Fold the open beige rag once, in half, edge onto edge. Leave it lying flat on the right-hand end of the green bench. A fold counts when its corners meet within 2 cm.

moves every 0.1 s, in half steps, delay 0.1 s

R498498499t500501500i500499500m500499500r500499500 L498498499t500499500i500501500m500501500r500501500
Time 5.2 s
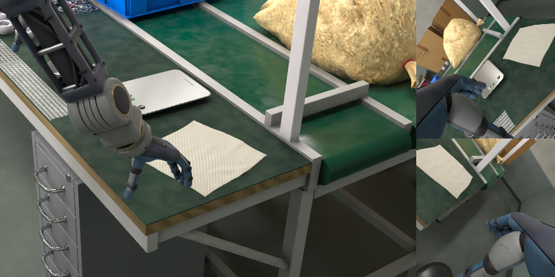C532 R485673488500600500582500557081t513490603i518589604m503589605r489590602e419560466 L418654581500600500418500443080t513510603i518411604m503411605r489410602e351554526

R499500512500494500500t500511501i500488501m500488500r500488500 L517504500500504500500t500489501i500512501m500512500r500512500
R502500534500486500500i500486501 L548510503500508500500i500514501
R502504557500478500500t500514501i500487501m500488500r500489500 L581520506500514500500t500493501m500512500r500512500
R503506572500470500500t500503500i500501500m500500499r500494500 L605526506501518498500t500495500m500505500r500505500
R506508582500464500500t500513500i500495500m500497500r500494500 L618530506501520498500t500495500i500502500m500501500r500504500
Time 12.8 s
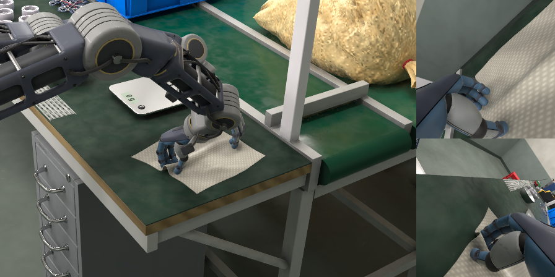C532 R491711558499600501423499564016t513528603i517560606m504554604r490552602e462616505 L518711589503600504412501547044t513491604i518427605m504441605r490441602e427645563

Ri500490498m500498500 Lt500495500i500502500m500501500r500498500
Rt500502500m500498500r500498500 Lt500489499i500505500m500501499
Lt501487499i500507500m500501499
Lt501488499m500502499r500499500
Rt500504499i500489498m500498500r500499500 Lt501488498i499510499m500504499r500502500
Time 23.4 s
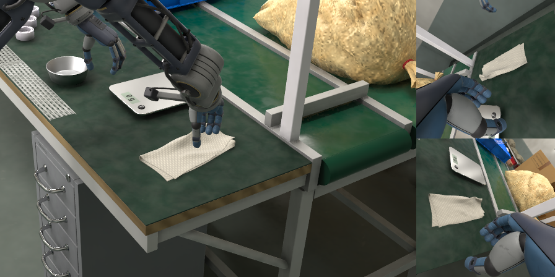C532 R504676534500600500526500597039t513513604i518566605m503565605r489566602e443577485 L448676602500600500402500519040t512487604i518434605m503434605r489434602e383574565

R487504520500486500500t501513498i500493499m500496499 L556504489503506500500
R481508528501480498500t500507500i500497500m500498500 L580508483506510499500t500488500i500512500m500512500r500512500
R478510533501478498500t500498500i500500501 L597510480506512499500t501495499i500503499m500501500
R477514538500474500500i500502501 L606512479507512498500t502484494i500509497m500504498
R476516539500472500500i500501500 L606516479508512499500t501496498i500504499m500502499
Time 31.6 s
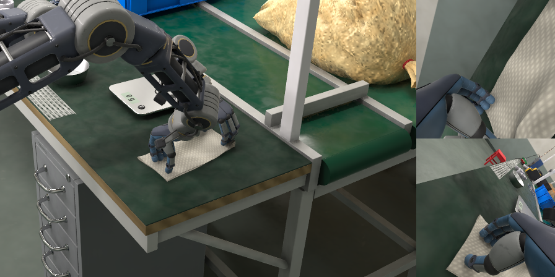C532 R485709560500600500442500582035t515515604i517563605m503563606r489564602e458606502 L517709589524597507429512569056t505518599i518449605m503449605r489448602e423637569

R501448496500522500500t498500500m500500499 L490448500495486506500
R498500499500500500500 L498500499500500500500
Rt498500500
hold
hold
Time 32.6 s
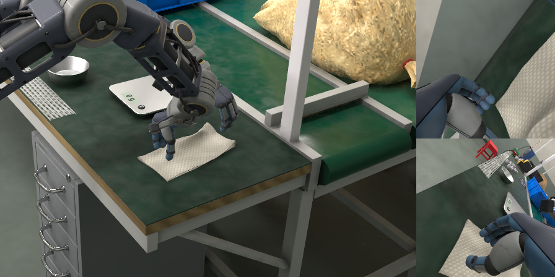C532 R486699559500600500457500590035t513516604i517563605m503563605r489564602e455597499 L514699589519598507421511561056t506518599i518449605m503449605r489448602e421625569

R513444480500536500500 L448444509496478509500
R516448475500534500500 L434448511496478509500
R520452470500532500500 L420450513494478508500
R524456465500532500500 L411454516494478508500
R525460464500530500500 L408460516496480509500
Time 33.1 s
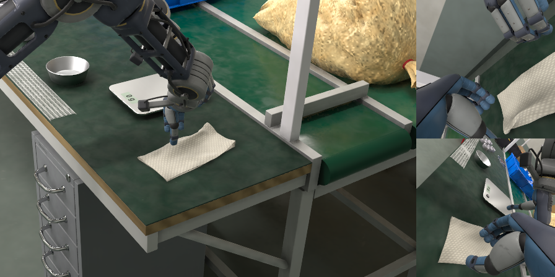C532 R491686553500600500487500599035t513516604i517563605m503563605r489564602e449585492 L496686593510599505410507543057t506518599i518449605m503449605r489448602e408599569

R525466464500528500500 L405466516497484508500e446432495
R526472462500526500500 L401470518495484506500e444438495
R526474462500524500500 L400474517495484506500e444444495
R526476462498522499500 L401476516496486505500
R526480462498520499500e488488493 L402480517496488505500
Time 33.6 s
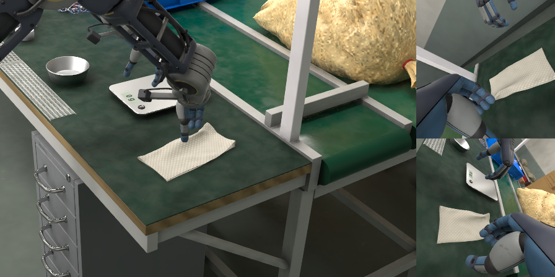C532 R498679543500600500511500599035t513516604i517563605m503563605r489564602e445579486 L470679597504600503404503528057t506518599i518449605m503449605r489448602e392583568

R524482465500518500500 L407482518496488505500
R521484468500516500500 L414484515496490505500
R519488472500514500500 L428488513499492504500
R514492478500510500500 L446492509499494504500
R507494488 L469494504
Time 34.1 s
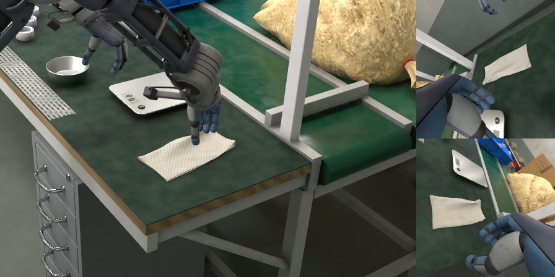C532 R504675535500600500524500597035t513516604i517563605m503563605r489564602e443577484 L449675602500600501402500519057t506518599i518449605m503449605r489448602e381575567

hold
hold
hold
hold
hold
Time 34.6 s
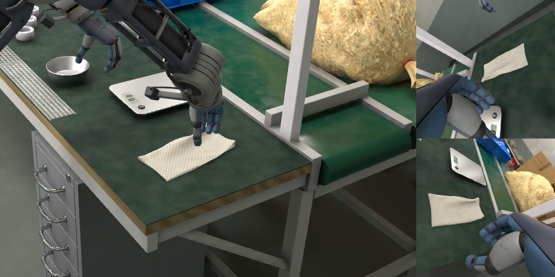C532 R504675534500600500525500597035t513516604i517563605m503563605r489564602e443577484 L448675602500600501402500519057t506518599i518449605m503449605r489448602e380574567

hold
hold
hold
hold
hold
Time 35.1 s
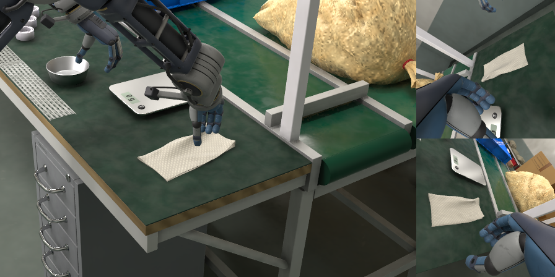C532 R504675534500600500525500597035t513516604i517563605m503563605r489564602e443577484 L448675602500600501402500519057t506518599i518449605m503449605r489448602e380574567

done
